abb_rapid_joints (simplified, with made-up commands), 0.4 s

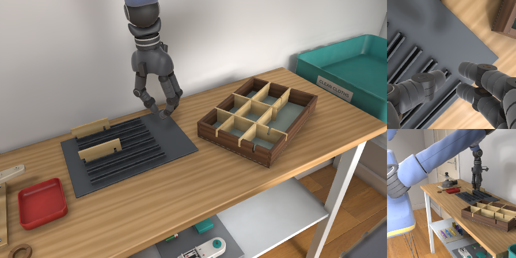R joints 119 12 -114 98 -71 27 -43, 731 55 976, -3 -3 -100, -79 -61 5, 14, tips 0 -19 176, 15 17 178, -15 17 178. Torso joints 584. Base. Camera 76 289 1425, 71 -36 -61, -48 -88 -4
MoveAbsJ [119.4,11.7,-113.7,98.4,-71.0,27.5,-43.1], v10, fine, tool0;
g_MoveTo 13.8;
Set_thumb [0.0,-18.9,176.5];
Set_index [15.2,17.4,178.2];
Set_middle [-15.2,17.4,177.8];
Set_torso [584.3];
Set_base [0.0,0.0,0.0];

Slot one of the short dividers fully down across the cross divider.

MoveAbsJ [117.1,2.2,-112.1,88.2,-70.8,29.5,-15.9], v300, fine, tool0;
g_MoveTo 14.0;
Set_thumb [0.0,-18.3,176.5];
Set_index [15.2,17.5,178.1];
Set_middle [-15.2,17.0,177.8];
Set_base [0.0,-0.1,0.0];
